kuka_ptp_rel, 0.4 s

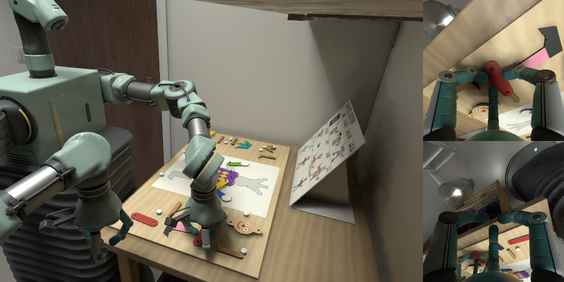R joints 86 59 -82 140 -127 116 111, 331 -249 70, 0 1 -100, -37 93 0, 17, tips 0 -17 132, 14 8 132, -14 8 132. L joints 96 -13 -110 57 133 -96 86, 525 -114 18, 1 10 -99, -98 20 1, 27, tips 0 26 133, 15 -10 132, -17 -10 131. Torso joints 322. Base. Camera 639 -608 547, -19 88 -44, 97 23 4

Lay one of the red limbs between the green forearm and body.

R: PTP_REL {A1 0.14, A2 -1.58, A3 -0.07, A4 -1.13, A5 -0.16, A6 0.27, A7 0.31}
R: GRIP(17.6)
L: PTP_REL {A1 2.15, A2 12.28, A3 4.69, A4 16.72, A5 -5.00, A6 -1.20, A7 -15.29}
L: GRIP(12.0)
